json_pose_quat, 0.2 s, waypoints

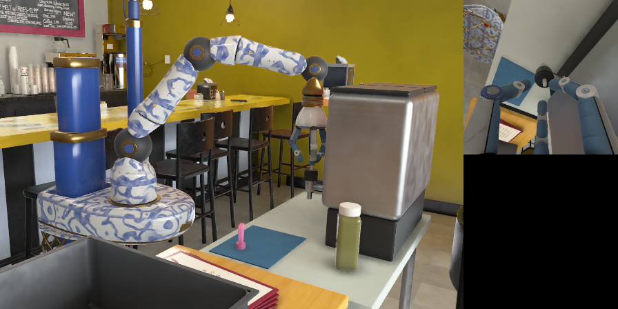R 549 191 942, 3 -5 -100, 100 -4 3, 38, tips 0 -27 146, 23 11 145, -23 17 146. Base. Camera 963 -1025 1215, -47 86 -21, 87 49 2
{"arm": {"position": [0.549, 0.191, 0.942], "rotation": [0.029, 0.722, 0.691, -0.008], "gripper": 0.038, "thumb": [0.000, -0.027, 0.146], "index": [0.023, 0.011, 0.145], "middle": [-0.023, 0.017, 0.146]}, "base": [0.000, 0.000, 0.000]}

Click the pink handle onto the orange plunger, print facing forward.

{"arm": {"position": [0.530, 0.152, 0.953], "rotation": [0.028, 0.717, 0.697, -0.009], "gripper": 0.039, "thumb": [0.000, -0.028, 0.145], "index": [0.024, 0.013, 0.146]}, "base": [0.000, 0.001, 0.001]}
